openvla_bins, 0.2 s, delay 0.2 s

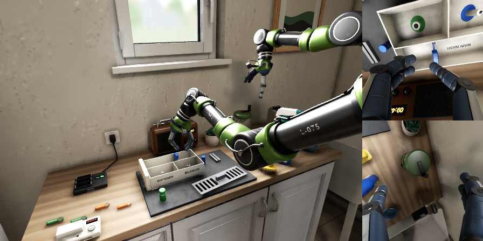R 376 -171 995, -13 76 64, -18 -65 74, 126, tips 0 -75 146, 12 74 147, -12 74 147. L 3 120 876, 5 89 44, -99 9 -9, 25, tips 0 21 145, 12 -20 147, -12 -21 147. Camera 533, -5 -94 -35

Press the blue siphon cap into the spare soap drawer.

128 128 128 128 128 128 255 128 128 128 128 128 128 128 128 128 152 127 131 123 174 147 53 128 128 128 128 128 128 128 128 128
